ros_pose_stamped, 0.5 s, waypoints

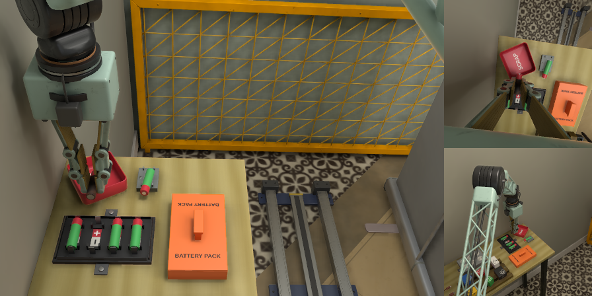R 644 -628 78, -1 2 -100, -100 -1 1, 14. Camera 463 -42 711, -6 -73 -68, -100 2 6
pose: {position: {x: 0.6438, y: -0.6278, z: 0.0777}, orientation: {x: -0.711, y: 0.703, z: 0.009, w: 0.001}}
gripper: {position: 0.0143}

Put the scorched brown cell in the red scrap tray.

pose: {position: {x: 0.6531, y: -0.6883, z: 0.0635}, orientation: {x: -0.711, y: 0.703, z: 0.001, w: -0.001}}
gripper: {position: 0.0000}
